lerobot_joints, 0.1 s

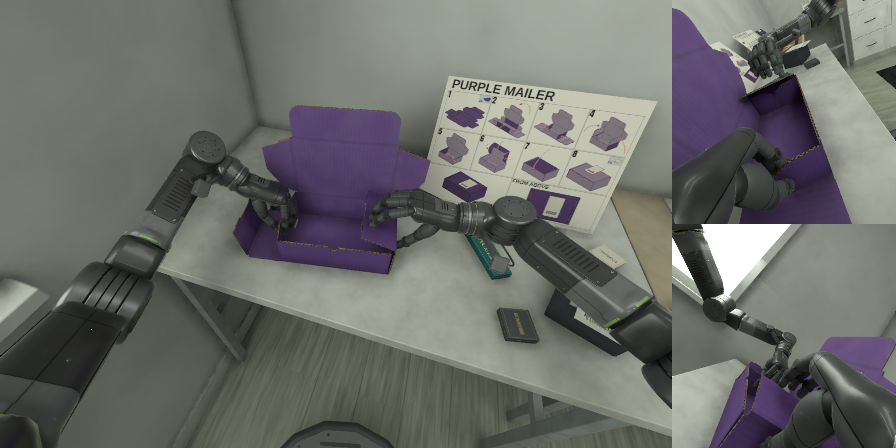R joints 49 43 -53 86 142 -51 -86, 494 -76 101, 10 73 -67, 9 67 74, 69, tips 15 -3 125, 21 78 126, 4 84 125, -12 79 121, -28 81 109. L joints 57 23 -30 60 85 -95 -60, 536 154 44, -20 -16 -97, -11 98 -14, 0, tips 14 -42 124, 24 -54 127, 5 -54 125, -10 -42 55, -22 -42 50. Torso joints 258. Base. Head 3 44. Camera 107 3 545, 67 4 -74, 5 -100 0
{"right_j1.pos": 48.7, "right_j2.pos": 43.1, "right_j3.pos": -52.8, "right_j4.pos": 85.7, "right_j5.pos": 141.9, "right_j6.pos": -50.7, "right_j7.pos": -85.7, "right_grip.pos": 72, "right_thumb_x.pos": 15.4, "right_thumb_y.pos": -3.0, "right_thumb_z.pos": 125.2, "right_index_x.pos": 21.1, "right_index_y.pos": 78.4, "right_index_z.pos": 125.5, "right_middle_x.pos": 3.9, "right_middle_y.pos": 83.9, "right_middle_z.pos": 125.3, "right_ring_x.pos": -12.1, "right_ring_y.pos": 78.7, "right_ring_z.pos": 121.5, "right_little_x.pos": -27.6, "right_little_y.pos": 80.9, "right_little_z.pos": 109.1, "left_j1.pos": 56.6, "left_j2.pos": 23.1, "left_j3.pos": -30.0, "left_j4.pos": 60.4, "left_j5.pos": 84.9, "left_j6.pos": -94.8, "left_j7.pos": -60.3, "left_grip.pos": 0, "left_thumb_x.pos": 14.4, "left_thumb_y.pos": -42.3, "left_thumb_z.pos": 124.0, "left_index_x.pos": 23.5, "left_index_y.pos": -53.8, "left_index_z.pos": 126.5, "left_middle_x.pos": 4.7, "left_middle_y.pos": -54.0, "left_middle_z.pos": 124.8, "left_ring_x.pos": -10.1, "left_ring_y.pos": -42.3, "left_ring_z.pos": 55.1, "left_little_x.pos": -21.8, "left_little_y.pos": -41.7, "left_little_z.pos": 50.5, "t1.pos": 257.6, "forward.pos": 0.0, "left.pos": 0.0, "turn_left.pos": 0.0, "pan.pos": 3.0, "tilt.pos": 44.0}

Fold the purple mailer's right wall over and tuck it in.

{"right_j1.pos": 48.4, "right_j2.pos": 42.9, "right_j3.pos": -52.5, "right_j4.pos": 85.2, "right_j5.pos": 142.1, "right_j6.pos": -51.1, "right_j7.pos": -86.3, "right_grip.pos": 55, "right_thumb_x.pos": 15.4, "right_thumb_y.pos": 3.0, "right_thumb_z.pos": 126.2, "right_index_x.pos": 21.1, "right_index_y.pos": 76.4, "right_index_z.pos": 125.5, "right_middle_x.pos": 3.9, "right_middle_y.pos": 81.9, "right_middle_z.pos": 125.3, "right_ring_x.pos": -12.1, "right_ring_y.pos": 76.7, "right_ring_z.pos": 121.5, "right_little_x.pos": -27.6, "right_little_y.pos": 78.9, "right_little_z.pos": 109.1, "left_j1.pos": 56.4, "left_j2.pos": 22.8, "left_j3.pos": -30.4, "left_j4.pos": 59.4, "left_j5.pos": 84.5, "left_j6.pos": -94.7, "left_j7.pos": -60.6, "left_grip.pos": 0, "left_thumb_x.pos": 19.4, "left_thumb_y.pos": -75.2, "left_thumb_z.pos": 107.0, "left_index_x.pos": 19.6, "left_index_y.pos": -36.4, "left_index_z.pos": 119.2, "left_middle_x.pos": 5.0, "left_middle_y.pos": -36.9, "left_middle_z.pos": 114.7, "left_ring_x.pos": -10.1, "left_ring_y.pos": -42.6, "left_ring_z.pos": 55.7, "left_little_x.pos": -21.4, "left_little_y.pos": -41.7, "left_little_z.pos": 50.7, "t1.pos": 257.2, "forward.pos": 0.0, "left.pos": -0.1, "turn_left.pos": 0.0, "pan.pos": 3.0, "tilt.pos": 44.0}
